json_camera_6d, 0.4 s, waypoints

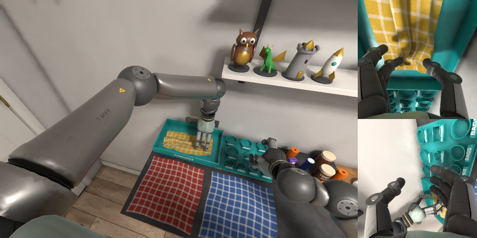R 318 123 593, 17 -14 97, -29 94 19, 49, tips 0 -34 145, 23 33 147, 0 33 147, -23 33 147. L 127 95 778, 1 70 71, 28 -69 67, 37, tips 0 20 145, 23 -63 147, 0 -35 147, -23 -58 151. Base. Camera 651, 0 -72 -69
{"right": {"position": [0.318, 0.123, 0.593], "rotation": [0.941, 0.316, -0.121, -0.291, 0.938, 0.188], "gripper": 0.049, "thumb": [0.000, -0.034, 0.145], "index": [0.023, 0.033, 0.147], "middle": [0.000, 0.033, 0.147], "ring": [-0.023, 0.033, 0.147]}, "left": {"position": [0.127, 0.095, 0.778], "rotation": [-0.960, -0.193, 0.203, 0.280, -0.688, 0.670], "gripper": 0.037, "thumb": [0.000, 0.020, 0.145], "index": [0.023, -0.063, 0.147], "middle": [0.000, -0.035, 0.147], "ring": [-0.023, -0.058, 0.151]}, "base": [0.000, 0.000, 0.000]}

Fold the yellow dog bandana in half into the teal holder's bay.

{"right": {"position": [0.318, 0.124, 0.593], "rotation": [0.941, 0.316, -0.121, -0.290, 0.938, 0.188], "gripper": 0.049, "thumb": [0.000, -0.034, 0.145], "index": [0.023, 0.033, 0.147], "middle": [0.000, 0.033, 0.147], "ring": [-0.023, 0.033, 0.147]}, "left": {"position": [0.126, 0.097, 0.778], "rotation": [-0.960, -0.193, 0.203, 0.280, -0.688, 0.670], "gripper": 0.037, "thumb": [0.000, 0.020, 0.145], "index": [0.023, -0.068, 0.147], "middle": [0.000, -0.034, 0.147], "ring": [-0.023, -0.050, 0.151]}, "base": [0.000, 0.000, 0.000]}
